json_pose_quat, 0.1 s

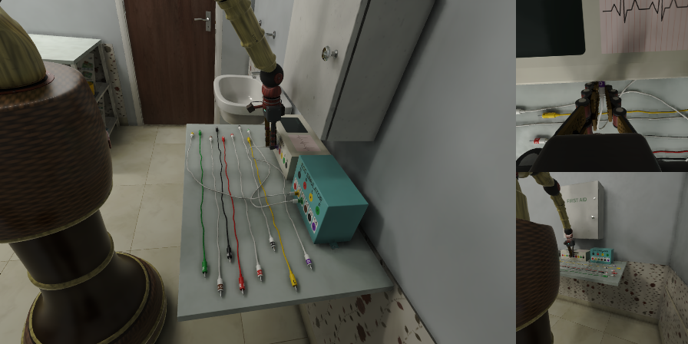R 771 -34 66, 14 -5 -99, -33 -94 0, 11. Base. Camera 207 -769 604, 46 66 -60, 86 -50 11
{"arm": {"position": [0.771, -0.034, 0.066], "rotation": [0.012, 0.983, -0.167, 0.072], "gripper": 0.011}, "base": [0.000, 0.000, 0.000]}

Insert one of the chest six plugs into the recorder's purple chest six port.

{"arm": {"position": [0.782, -0.035, 0.073], "rotation": [0.008, 0.983, -0.163, 0.089], "gripper": 0.000}}
